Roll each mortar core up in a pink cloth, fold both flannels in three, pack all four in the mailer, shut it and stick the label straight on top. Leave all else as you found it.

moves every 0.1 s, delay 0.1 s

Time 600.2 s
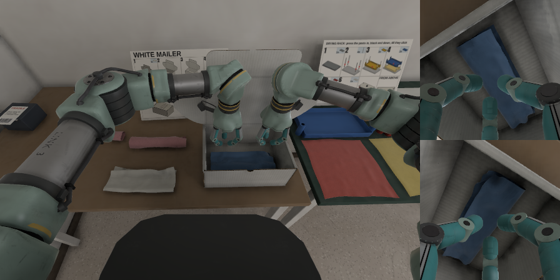C550 R550621354499600502502502400020t500482647i516509646m485509646e606564310 L513621353500600502498498600021t500518647i516491647m484491646e447558327 E500550

R499488494 L499487493
hold
hold
R499498499
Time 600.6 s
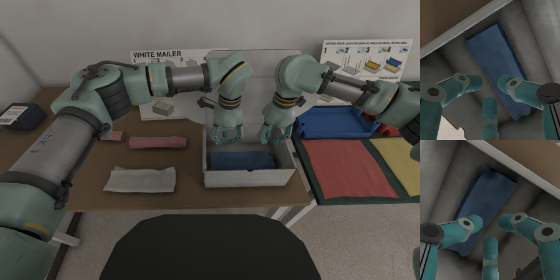C550 R550617352499600500502500400020t500482647i516509646m485509646e607560310 L513617351499600500498500600021t500518647i516491647m484491646e447555328 E500550

hold
R498498498 L498499499
R491497497 L491497498
R482496495 L481496496
R468495493 L468494494
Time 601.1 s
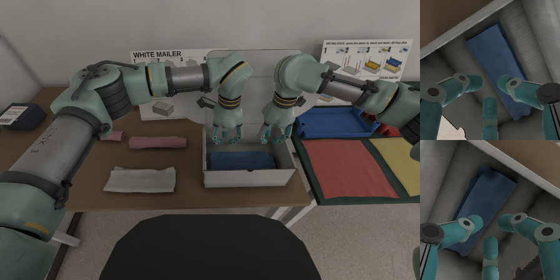C550 R550617352499600500502500400020t500482647i516509646m485509646e607560310 L513617351499600500498500600021t500518647i516491647m484491646e446555328 E500550

R458494492500501499500 L458494492500501500500
R452494491 L452494491
R451494491500501500500 L451495490500502500500
R451496490 L451496491
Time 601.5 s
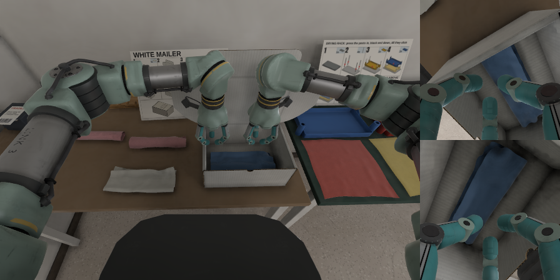C550 R537616350500600500501500400020t500482647i516509646m485509646e598557316 L500615349499600500498500600021t500518647i516491647m484491646e433554327 E500550

R451496491500501500500 L452497491e454503488
R451497491e458502516 L451498492
R451497492e458503514 L451499492
R451499492e458503512 L451499493
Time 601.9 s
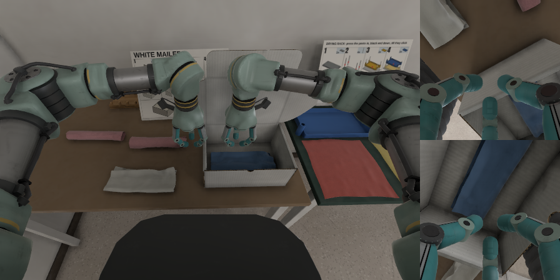C550 R520614345500600500500500400020t500482647i516509646m485509646e586555320 L483614345500600501500499600021t500518647i516491647m484491646e417553321 E500550

R451499493 L451500493
R452500493 L451500494
R452501494 L452502494
R452502494 L452503495
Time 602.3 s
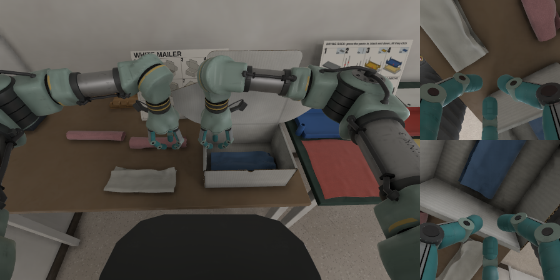C550 R503614343500600500500500400020t500482647i516509646m485509646e571555324 L466614343500600500500500600021t500518647i516491647m484491646e402553314 E500550

R452502495 L452505495
R453503495 L452506495
R453504495 L453507495
R454506494 L454509495
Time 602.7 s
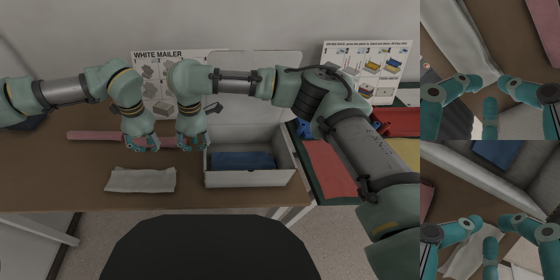C550 R486615342501600500500500400020t500482647i516509646m485509646e554555325 L449616341500600500500500600021t500518647i516491647m484491646e389553305 E500550

R454508494 L455511495
R457511494 L457514495
R461514493 L461517494
R468518493 L468521494
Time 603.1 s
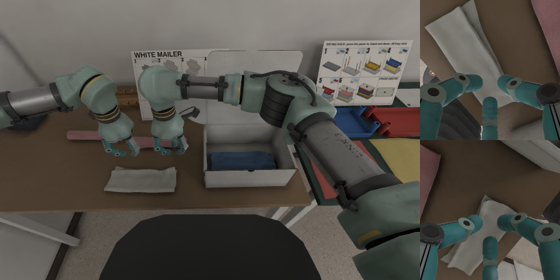C550 R469619340501600499500499400020t500482647i516509646m485509646e538558324 L433620340500600500500500600021t500518647i516491647m484491646e379554295 E500550

R476523494 L476523494
R483527495 L483525495
R488530495 L488526496
R491531496501500501500 L491527496
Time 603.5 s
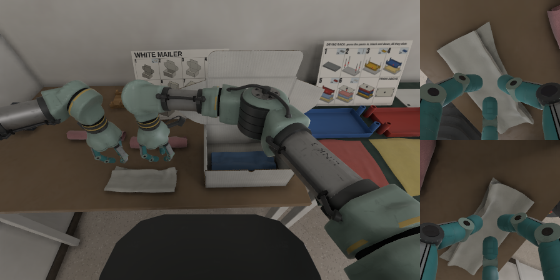C551 R459630335501600499500499400020t500482647i516509646m485509646e527567317 L422632335500600500500500600021t500518647i516491647m484491646e373561286 E500550

R494531496 L494526496
R496527496 L496522496
R499521497 L498517497
R501511498 L500509498
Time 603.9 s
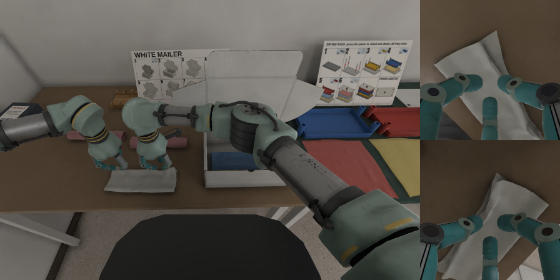C550 R456638337500600500500500400020t500482647i516509646m485509646e524571317 L420639337500600500500500600021t500518647i516491647m484491646e374562287 E500550

R501504498
hold
hold
hold
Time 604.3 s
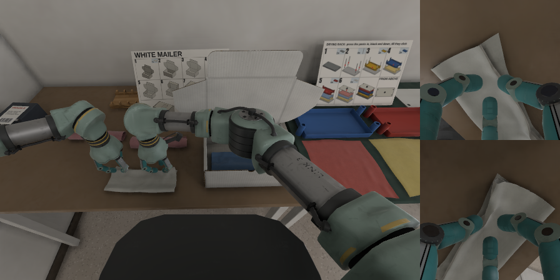C551 R455644334500600500500500400020t500482647i516509646m485509646e523577313 L418644334500600500500500600021t500518647i516491647m484491646e372567284 E500550

hold
hold
R503498499 L503498499
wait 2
R502499499
hold
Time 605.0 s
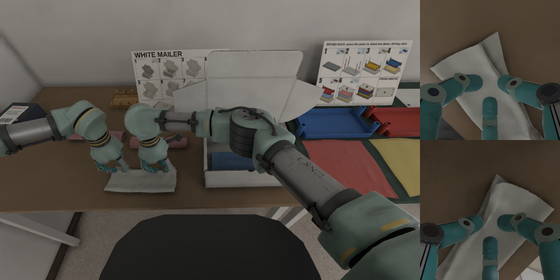C551 R456644334500600500500500400020t500482647i516509646m485509646e523577313 L419644334500600500500500600021t500518647i516491647m484491646e373567284 E500550

hold
Lt500509499i494503499m506503500
hold
Lt500511500m505503500
Lt500513500i498501500
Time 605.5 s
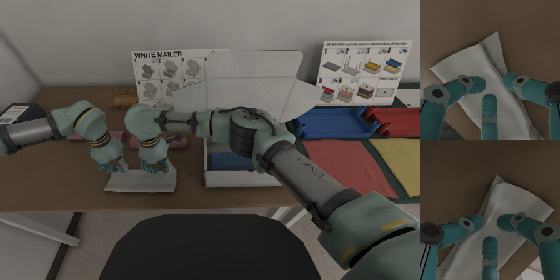C551 R456644334500600500500500400020t500482647i516509646m485509646e523577313 L419644334500600500500500600019t500526646i511493646m489493647e373567284 E500550

Lt500512500
Lt500508500
hold
hold
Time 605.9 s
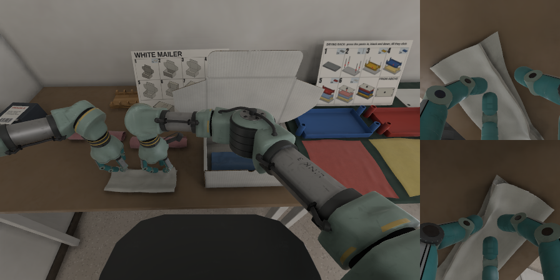C551 R456645334500600500500500400020t500482647i516509646m485509646e523577313 L419644334500600500500500600026t500539646i510494646m490494647e373567284 E500550

hold
Rt500491499i494497500m505497500
hold
Rt500489500
Rt500487501
Rt500488500m501499500
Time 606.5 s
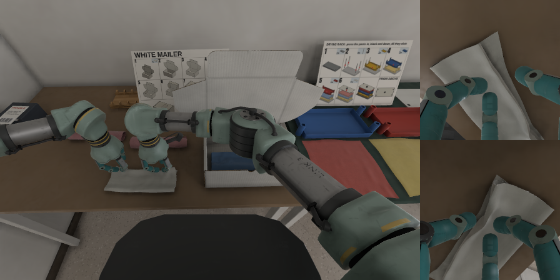C551 R456644334500600500500500400019t500473646i511506647m489507646e523577313 L419644334500600500500500600026t500539646i510494646m490494647e373567284 E500550

Rt500492500
hold
hold
hold
Lt500488500
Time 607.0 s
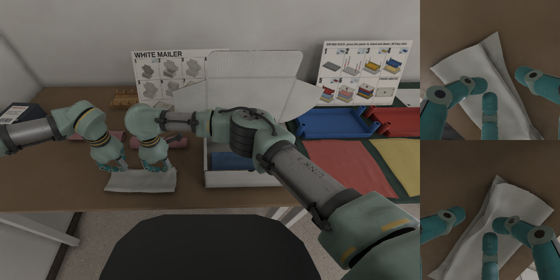C551 R456644334500600500500500400026t500461647i510506646m490506646e523577313 L419644334500600500500500600026t500539646i510494646m490494647e373567284 E500550

hold
Lt500490500
hold
hold
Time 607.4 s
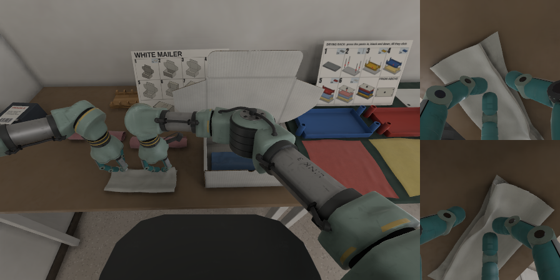C551 R456644334500600500500500400026t500461647i510506646m490506646e523577313 L419644334500600500500500600018t500527647i510494646m490494647e373567284 E500550

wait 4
Rt500513500
hold
hold
Rt500503500
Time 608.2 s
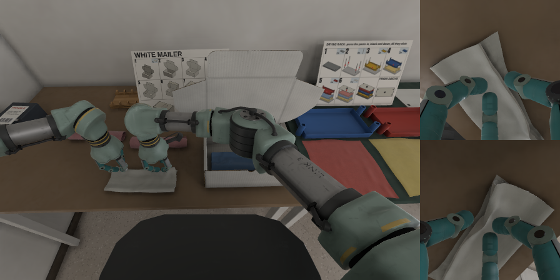C551 R456644334500600500500500400018t500472647i510506646m490506646e523577313 L419644334500600500500500600017t500527647i510494646m490494647e373567284 E500550

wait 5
R501501497497500500500 L501502499497500500500
R501504496493500500500 L502505499493500500500
R501509495490500500500 L502509499490500500500
R501512495488500500500 L502511500488500500500
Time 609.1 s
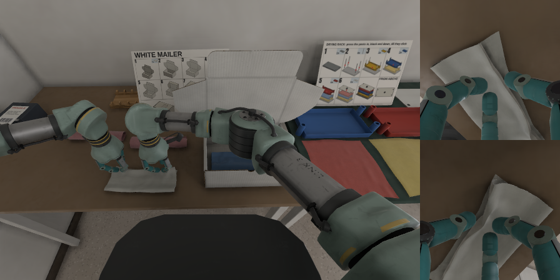C551 R456645333500600497500497400017t500474647i510506646m490506646e522578313 L419645334500600497500503600017t500527647i510494646m490494647e374567286 E500550

R501512495490500500500 L501512500490500500500
R502510497493500500500 L501510499493500500500
R501509498496500500500 L501509499496500500500
R501507498497500500500 L501508499497500500500
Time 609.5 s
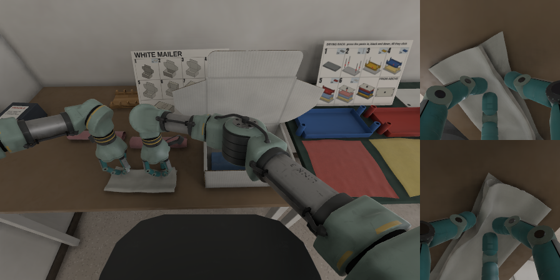C550 R457647335500599484500484401017t500474647i510506646m490506646e520578314 L420647337500599484500516599017t500527647i510494646m490494647e379566293 E500550

R501506498 L501506499
R502504499499500501500 L501504499499500500500
L501502499
R501500499
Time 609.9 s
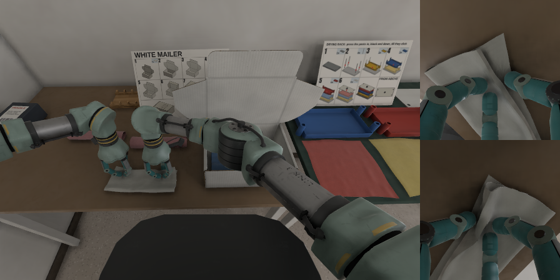C550 R457650335500598481500481402017t500474647i510506646m490506646e518579312 L420649337500598482500518598017t500527647i510494646m490494647e380568295 E500550

R501499499500500500500
hold
hold
hold
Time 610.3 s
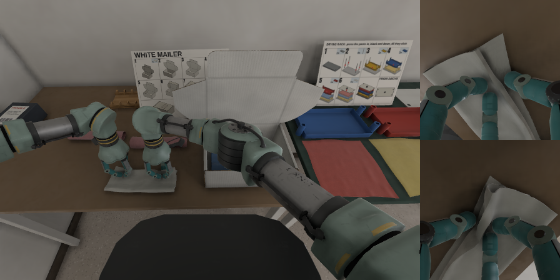C550 R457650335500598481500481402017t500474647i510506646m490506646e518580312 L420650337500598481500519598017t500527647i510494646m490494647e381568295 E500550

Rt500509500
Rt500509501
Rt500510500
Rt500512497
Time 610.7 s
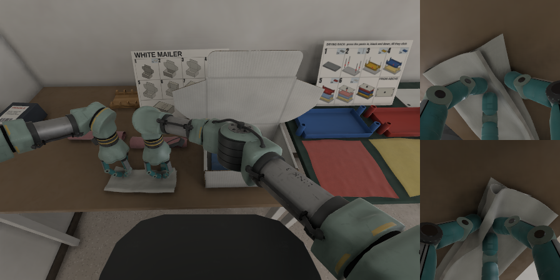C550 R457650335500598481500481402012t500481647i510506646m490506646e518580312 L420650337500598481500519598017t500527647i510494646m490494647e381568295 E500550

Rt500514496
Rt500513496
hold
hold
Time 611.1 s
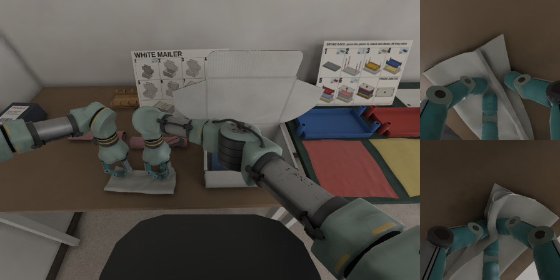C550 R457650335500598481500481402005t500494645i510507647m490507647e518580312 L420650337500598481500519598017t500527647i510494646m490494647e381568295 E500550

hold
Lt500491500
Lt500491501
Lt500490500
Lt500488498
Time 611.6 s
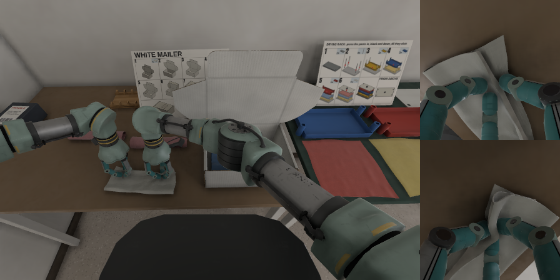C550 R457650335500598481500481402005t500494645i510508647m490508647e518580312 L420650337500598481500519598012t500519647i510494646m490494647e381568295 E500550

Lt500487496
Lt500487496
hold
hold
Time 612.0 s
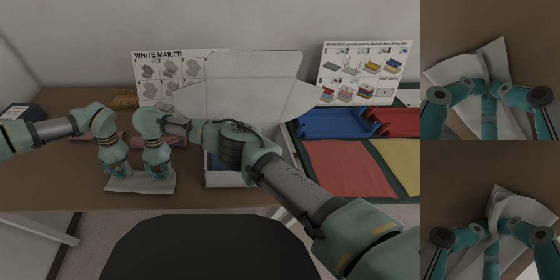C550 R457650335500598481500481402005t500494645i510508647m490508647e518580312 L420650337500598481500519598005t500507645i510493647m490493647e381568295 E500550

hold
R502495498501500500500 L501496498501500500500
R502492497503500500500 L501492497502500500500
R502488497504500500500 L501488496504500500500
R501486496505500500500 L501485495505501500500
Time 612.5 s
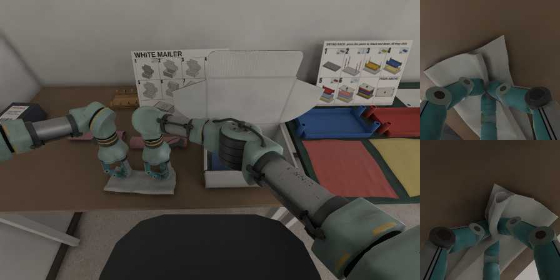C550 R457649335500598482500482402005t500495645i510508647m490508647e519579313 L420649337500598482500518598005t500506645i510492647m490492647e380567294 E500550

R501484496505500500500 L501483495505500501500
R501483495505500500500 L501482494505500500500
R502480494505500500500 L501480493505500500500
R502477493505500500500 L500478492506500500500
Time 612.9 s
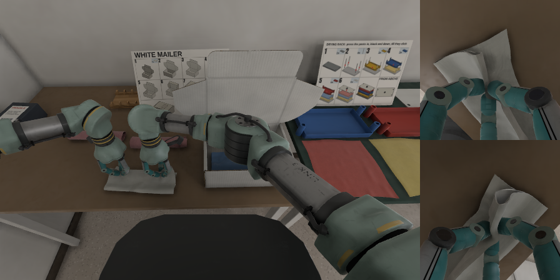C551 R455647331500599488500488401005t500495645i510508647m490508647e521580312 L419647332500599488500512599005t500506645i510492647m490492647e376568288 E500550

R501475492506500500500 L501475491506500500500
R501473492506500500500 L501474490506500500500
R501473492505500500500 L501473490505500500500
R502473493504500500500 L501473491504500500500
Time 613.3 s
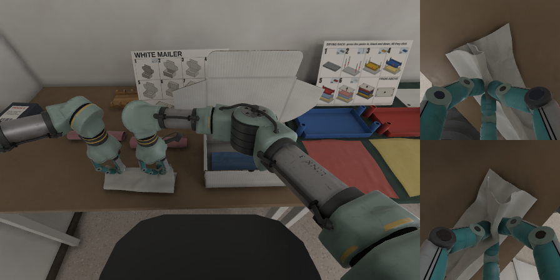C550 R457636332500600495500495400005t500495645i510508647m490508647e525571318 L420636333500600495500505600005t500506645i510492647m490492647e373561286 E500550

R501473494 L501473494503500500500
R501472496502500500500 L501473495
R501470497 L501470497
R502468499 L501468498
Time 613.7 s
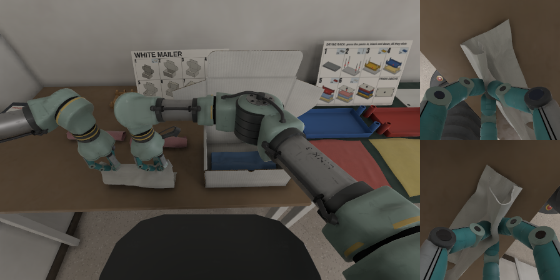C551 R456630327500600500500500400005t500495645i510508647m490508647e525568316 L419630328500600500500500600005t500506645i510492647m490492647e369560280 E500550

R502466499 L502466500
R502466500 L502465501
R502466501 L502465501
R502466501 L502466501
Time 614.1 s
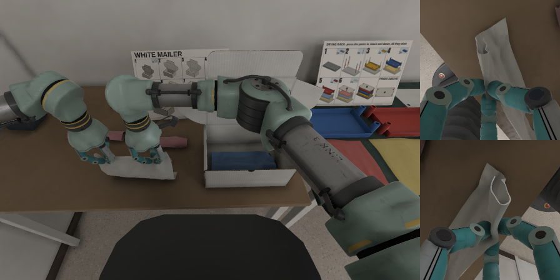C551 R456619327500600500500500400005t500495645i510508647m490508647e526559317 L419619328500600500500500600005t500506645i510492647m490492647e368555280 E500550

R502465501 L502466501
R503464502 L502465502
R505463504 L505463503
R508462506 L508462505500499501500
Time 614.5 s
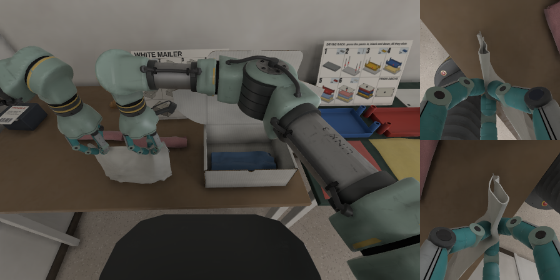C551 R456607328500600500500500400005t500495645i510508647m490508647e526550317 L420607328500600500500500600005t500506645i510492647m490492647e369550280 E500550

R512463508500499500500 L512462507e511478513
R516464509 L515463508
R518465510 L518465509500499500500
R518466510500499500500 L519466509
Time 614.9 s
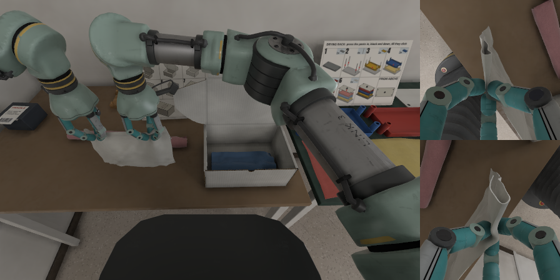C550 R461592335500600500501500400005t500495645i510508647m490508647e530538321 L424591334500600500499500600005t500506645i510492647m490492647e373540287 E500550

R516471509 L516472508500499500500
R513478507500499500500 L512478506
R508487504 L508487503
R504493501 L504493501
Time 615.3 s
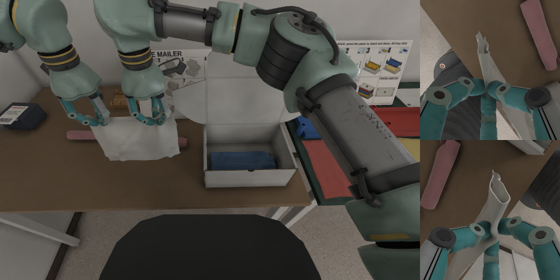C550 R466581338500600500502500400005t500495645i510508647m490508647e534531321 L429581338500600500498500600005t500506645i510492647m490492647e378534292 E500550

hold
hold
hold
hold
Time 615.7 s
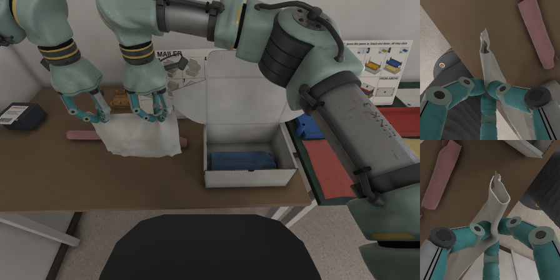C550 R466580339500600500502500400005t500495645i510508647m490508647e534530321 L430580338500600500498500600005t500506645i510492647m490492647e379533293 E500550

hold
R502499498
hold
hold
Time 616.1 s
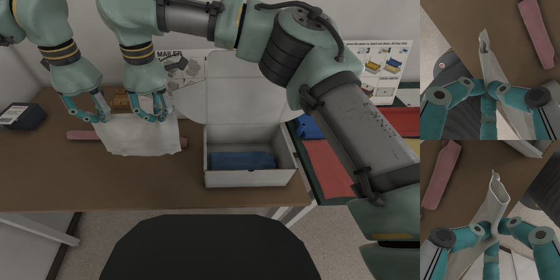C550 R467580339500600500502500400005t500495645i510508647m490508647e534530321 L430580338500600500498500600005t500506645i510492647m490492647e379533293 E500550

R502499499
hold
hold
hold
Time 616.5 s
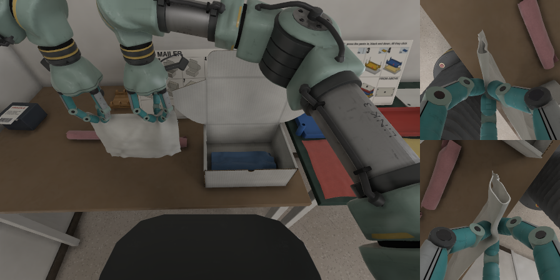C550 R467580339500600500502500400005t500495645i510508647m490508647e535531321 L430580338500600500498500600005t500506645i510492647m490492647e379533293 E500550

hold
hold
hold
hold
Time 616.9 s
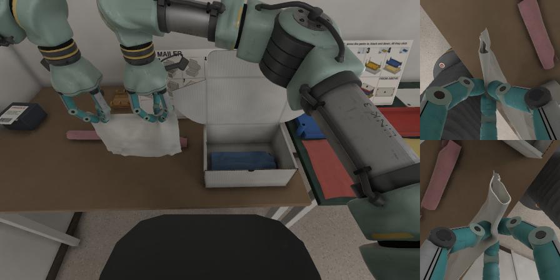C550 R467580339500600500502500400005t500495645i510508647m490508647e535531321 L430580338500600500498500600005t500506645i510492647m489492647e379533293 E500550

hold
hold
hold
R501499498
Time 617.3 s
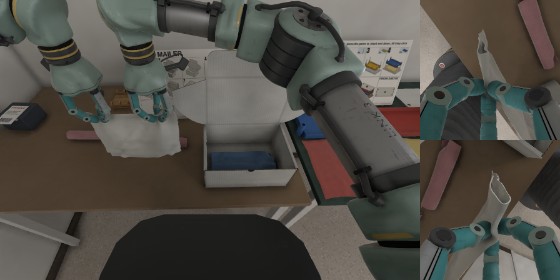C550 R467580339500600500502500400005t500495645i510508647m490508647e535531321 L430580338500600500498500600005t500506645i510492647m489492647e379533293 E500550

hold
hold
hold
hold
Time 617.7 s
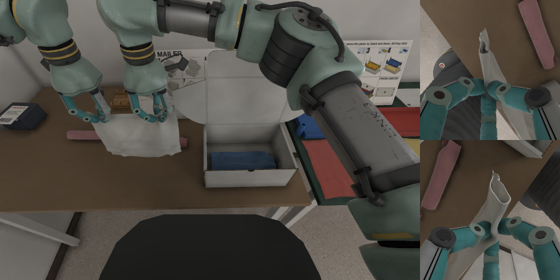C550 R467580339500600500502500400005t500495645i510508647m490508647e535531321 L430580338500600500498500600005t500506645i510492647m489492647e379533293 E500550

R509494500 L508494499
R517489501 L517489501
R529483503 L528482502
R537480504 L537479504
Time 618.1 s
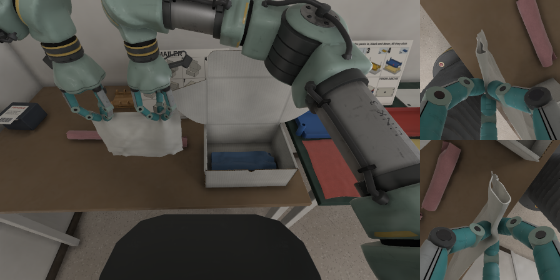C550 R470578339500600500502500400005t500495645i510508647m490508647e537530321 L434578339500600500498500600005t500506645i510492647m489492647e380532294 E500550

R544481504 L544481504
R546485504 L547486504
R548491504 L548492503
R548495503 L548496503
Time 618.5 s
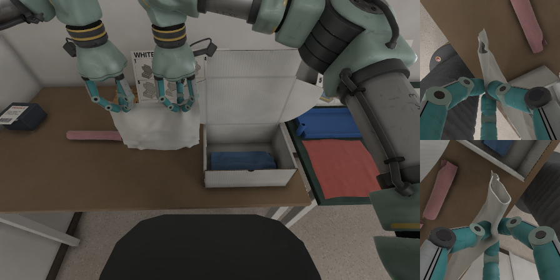C550 R484573341500600500502500400005t500495645i510508647m490508647e550526322 L448572341499600500498500600005t500506645i510492647m489492647e389527302 E500550

R549498502 L548498502
R549499502 L549498502
R549499502 L549499502
R549499502 L549499502
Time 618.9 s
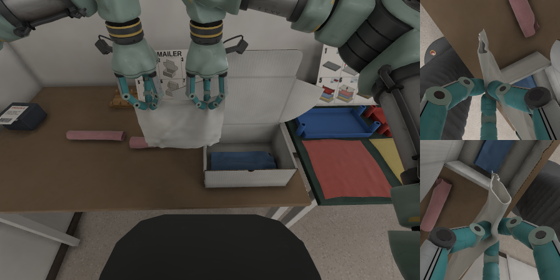C550 R501572343500600500502500400005t500495645i510508647m490508647e566525321 L465572342499600500498500600005t500506645i510492647m489492647e402526310 E500550

R549499501 L549499502
R549499502 L549499502
R549498502 L548499502
R548498503 L547499502
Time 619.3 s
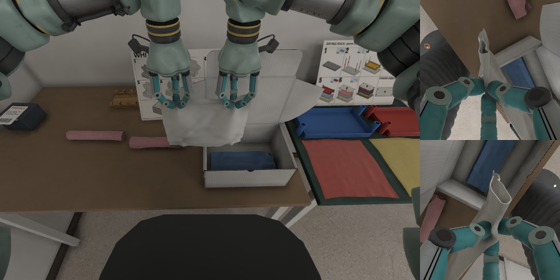C550 R518572344500600500502500400005t500495645i510508647m490508647e581526318 L482572343499600500498500600005t500506645i510492647m489492647e416525317 E500550

R544499503 L544499503
R539499503 L539499503
R535500503 L535500503502499500500
R534500503501500499500 L533500503
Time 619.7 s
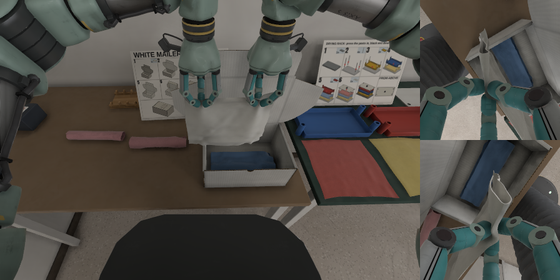C550 R533573347500600500502500400005t500495645i510508647m490508647e593529316 L496573346499600500498500600005t500506645i510492647m489492647e430526323 E500550

R533501503502500499500e524513490 L533501503502500499500
R533502503503500500500 L533502503502500499500
R531505506503500500500 L531504506504500499500
R527506509504500500500 L526506509505500500500
